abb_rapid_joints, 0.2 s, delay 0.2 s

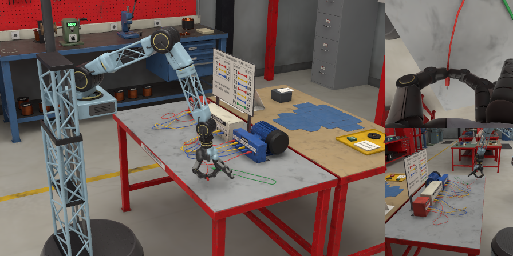R joints 49 58 -1 100 5 20 -32, 493 -507 47, 3 -2 -100, 92 -38 3, 0, tips 0 -14 157, 30 122 159, 0 7 160, -30 121 161. Torso joints 671. Camera -655 -2411 1222, 45 81 -38, 87 -49 0
MoveAbsJ [48.7,58.4,-1.3,99.9,5.3,20.0,-31.9], vmax, fine, tool0;
g_MoveTo 0.0;
Set_thumb [0.0,-13.6,157.4];
Set_index [30.3,122.4,159.0];
Set_middle [0.0,7.0,159.9];
Set_ring [-30.3,120.5,160.6];
Set_torso [671.3];

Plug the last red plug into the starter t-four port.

MoveAbsJ [48.3,56.9,-0.5,101.6,4.1,20.5,-33.4], vmax, fine, tool0;
Set_thumb [0.0,-5.9,153.2];
Set_index [30.3,125.1,157.1];
Set_middle [0.0,-6.1,151.8];
Set_ring [-30.3,123.7,158.7];
